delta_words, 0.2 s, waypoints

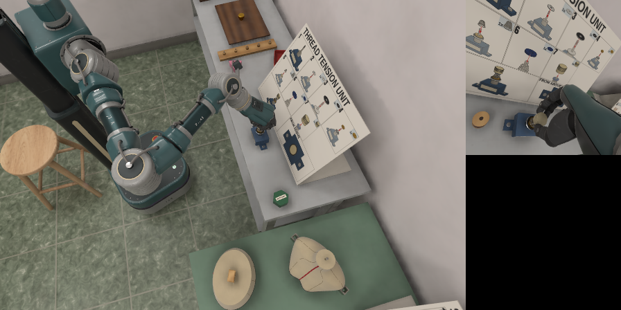R 53 799 511, -1 100 1, 99 1 -15, 16, tips 15 31 124, 23 62 126, 6 61 126, -10 42 57, -22 41 51. Base. Camera 1690, -4 89 45, 100 5 0

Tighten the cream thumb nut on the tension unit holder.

R down 1 away 1 cw 28 close 15t502518494i498490497m500489495r500500500l500500500 B500500500
